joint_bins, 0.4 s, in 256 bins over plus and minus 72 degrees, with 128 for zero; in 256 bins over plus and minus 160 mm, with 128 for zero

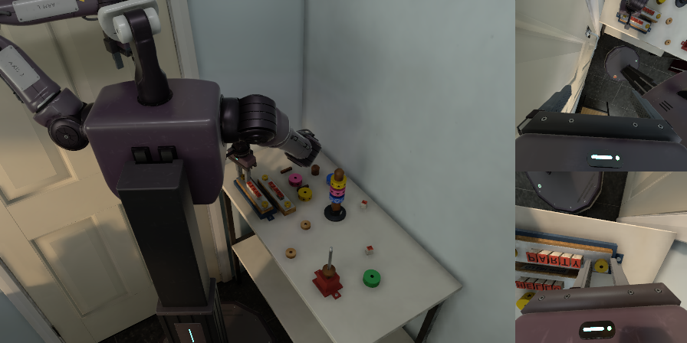R joints 31 28 -51 81 -80 -49 166, 428 -144 49, 1 0 -100, 72 69 0, 34. L joints -9 146 58 122 -76 65 122, 323 140 584, 0 0 -100, -70 -71 0, 110. Torso joints 903. Base. Camera -788 -274 1227, 72 5 -69, 1 -100 -5

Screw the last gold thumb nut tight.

138 132 112 129 132 139 51 78 128 128 128 128 128 128 128 255 128 128 128 128
